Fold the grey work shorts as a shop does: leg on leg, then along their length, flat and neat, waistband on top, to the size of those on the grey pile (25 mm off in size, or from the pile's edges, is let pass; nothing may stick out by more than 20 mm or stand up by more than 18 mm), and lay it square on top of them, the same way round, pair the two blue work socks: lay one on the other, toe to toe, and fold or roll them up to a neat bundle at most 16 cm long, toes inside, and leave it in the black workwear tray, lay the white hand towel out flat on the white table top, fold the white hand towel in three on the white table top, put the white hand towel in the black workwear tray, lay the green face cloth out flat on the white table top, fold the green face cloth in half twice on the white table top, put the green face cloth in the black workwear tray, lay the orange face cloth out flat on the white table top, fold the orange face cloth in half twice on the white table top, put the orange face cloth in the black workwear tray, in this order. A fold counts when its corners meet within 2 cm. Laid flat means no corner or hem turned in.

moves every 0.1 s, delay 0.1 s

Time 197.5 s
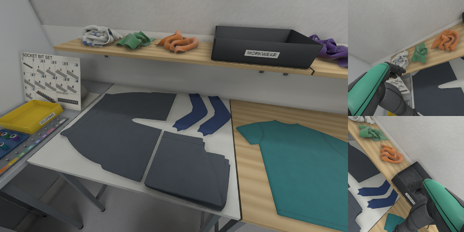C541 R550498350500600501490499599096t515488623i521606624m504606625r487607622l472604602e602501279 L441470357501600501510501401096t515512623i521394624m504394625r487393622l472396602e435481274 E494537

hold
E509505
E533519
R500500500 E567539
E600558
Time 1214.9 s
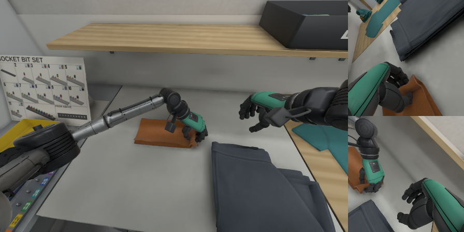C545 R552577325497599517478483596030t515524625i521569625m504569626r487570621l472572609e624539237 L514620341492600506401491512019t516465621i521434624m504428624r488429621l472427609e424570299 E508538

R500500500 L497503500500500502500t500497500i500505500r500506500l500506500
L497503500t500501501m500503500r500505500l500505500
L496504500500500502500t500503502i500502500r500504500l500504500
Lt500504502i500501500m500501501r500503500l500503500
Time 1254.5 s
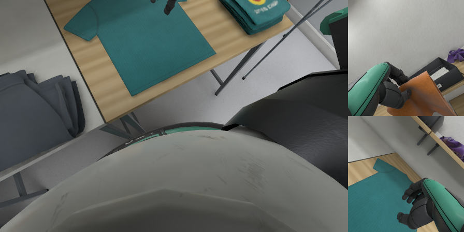C574 R493571347488599512430483569030t515524625i521569625m504569626r487570621l472572609e601533312 L420476321469579553541561432005t515458622i522438626m504439626r487445623l472444609e385507248 E475569

E519467
E538435
E557402
E571377
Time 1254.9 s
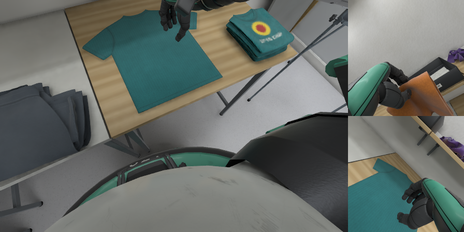C565 R504572345489599513436483575030t515524625i521569625m504569626r487570621l472572609e608534299 L428478325474579556534561429005t515458622i522438626m504439626r487445623l472444609e387508256 E481559

E579364
E578365
E569381
E553409
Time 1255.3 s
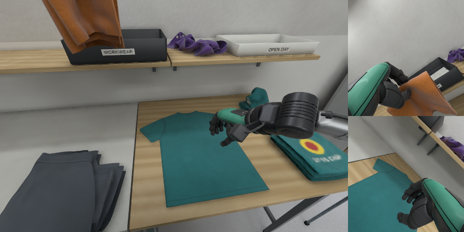C533 R537581330494599516464483592030t515524625i521569625m504569626r487570621l472572609e622543254 L459486336493579561510561422005t515458622i522438626m504439626r487445623l472444609e399517283 E499527

E532445
hold
hold
hold
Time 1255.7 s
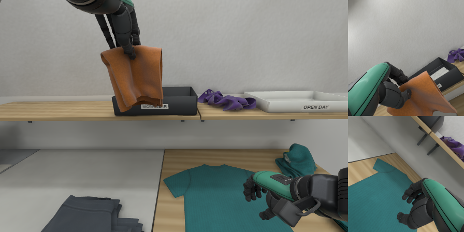C519 R551585322496599517477483596030t515524625i521569625m504569626r487570621l472572609e624548235 L474491339501579561499561421005t515458622i522438626m504439626r487445623l472444609e407522295 E508512

hold
hold
hold
hold
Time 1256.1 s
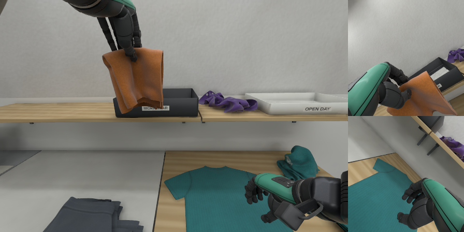C519 R551586322496599517477483596030t515524625i521569625m504569626r487570621l472572609e624548234 L475491339501579561498561421005t515458622i522438626m504439626r487445623l472444609e407522295 E508512

hold
hold
hold
hold
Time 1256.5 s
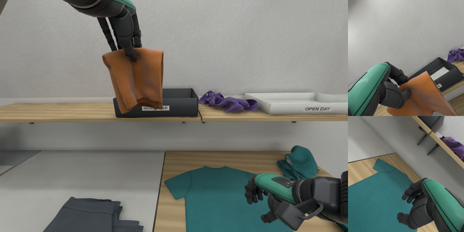C519 R551586322496599517477483596030t515524625i521569625m504569626r487570621l472572609e624548234 L475491339501579561498561421005t515458622i522438626m504439626r487445623l472444609e407522295 E508512

hold
hold
L505497512
L510495524
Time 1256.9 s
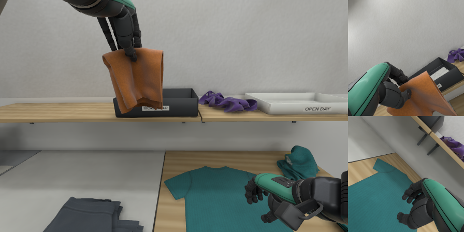C519 R551586322496599517477483596030t515524625i521569625m504569626r487570621l472572609e624548234 L475491339501579561498561421005t515458622i522438626m504439626r487445623l472444609e407522295 E508512

L513495530
L513495530500500500500
L512494528
L511493528500500500500
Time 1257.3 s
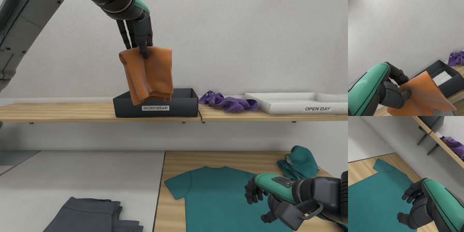C519 R551586322496599517477483596030t515524625i521569625m504569626r487570621l472572609e624548234 L480489352501580561498561420005t515458622i522438626m504439626r487445623l472444609e413521298 E508512

L512494528
L512494529e515493503
L512495529
L512494528
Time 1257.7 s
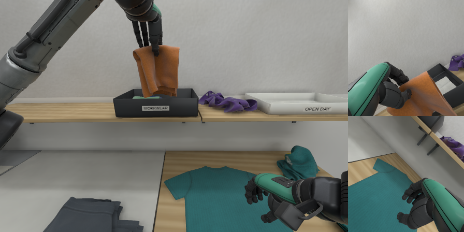C519 R551586322496599517477483596030t515524625i521569625m504569626r487570621l472572609e624548234 L485486365501580560498560420005t515458622i522438626m504439626r487445623l472444609e420519300 E508512

L511497527500501500500
L509499527
L508500527500500500500
L508500527
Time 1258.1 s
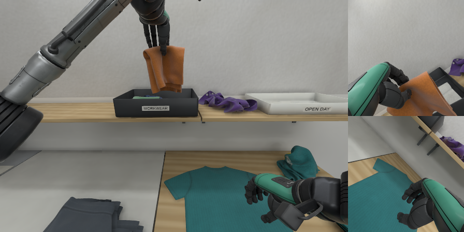C519 R551586322496599517477483596030t515524625i521569625m504569626r487570621l472572609e624548234 L490485377501581559498559419005t515458622i522438626m504439626r487445623l472444609e428517302 E508512

L508500527500500499500
L508500527
L509499527500500500500
L509499527
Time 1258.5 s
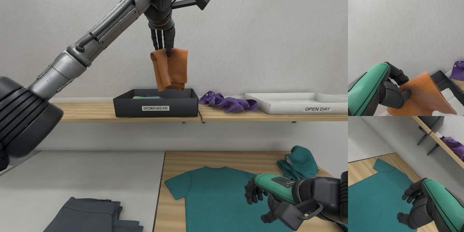C519 R551586322496599517477483596030t515524625i521569625m504569626r487570621l472572609e624548234 L493486389502582558498558418005t515458622i522438626m504439626r487445623l472444609e437515302 E508512

L509499526500500500500
L507501526
L504505521
L502510516
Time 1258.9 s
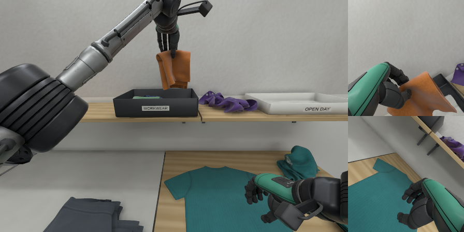C519 R551586322496599517477483596030t515524625i521569625m504569626r487570621l472572609e624548234 L497487400501582557498557418005t515458622i522438626m504439626r487445623l472444609e449512301 E508512

L500512514
L500513513
L501513508500500500500
L501512502499500500500
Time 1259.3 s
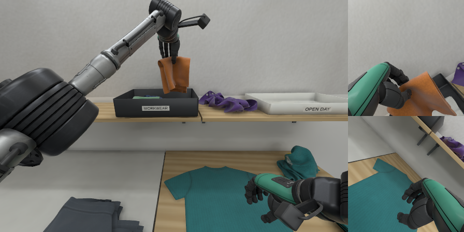C519 R551586322496599517477483596030t515524625i521569625m504569626r487570621l472572609e624548234 L497492406501582557498557418005t515458622i522438626m504439626r487445623l472444609e453513301 E508512

L499512499
L499513498499500500500
L499514498498500499500e490507504
L500513498498500500500e492505503
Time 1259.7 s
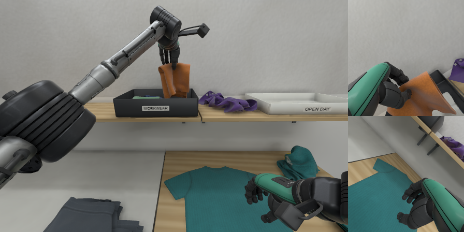C519 R551586322496599517477483596030t515524625i521569625m504569626r487570621l472572609e624548234 L497498406501583556498556417005t515459622i522438626m504439626r487445623l472444609e450517303 E508512

L500509495498500500500t503482492e491505502
L500504490498500500500
L499504488497500500500
L499503488497500500500
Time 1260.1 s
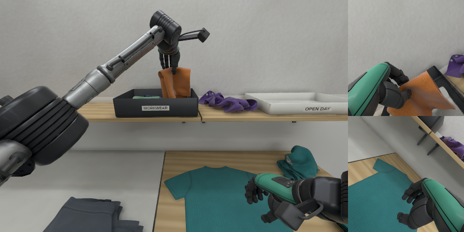C519 R551586322496599517477483596030t515524625i521569625m504569626r487570621l472572609e624548234 L497502403501585553498553415005t515459622i522438626m504439626r487445623l472444609e446519304 E508512

L499503490
L500501491498500500500
L500501491
L500500491499500500500
